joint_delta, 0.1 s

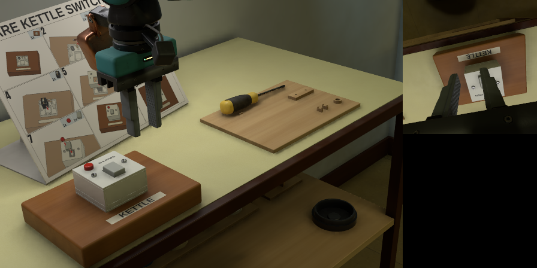R joints -15 -7 104 0 83 17, 570 137 186, 0 0 -100, 3 100 0, 30. Camera -66 643 577, 64 -62 -46, -72 -70 -5

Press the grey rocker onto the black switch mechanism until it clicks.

R499495502500505501500
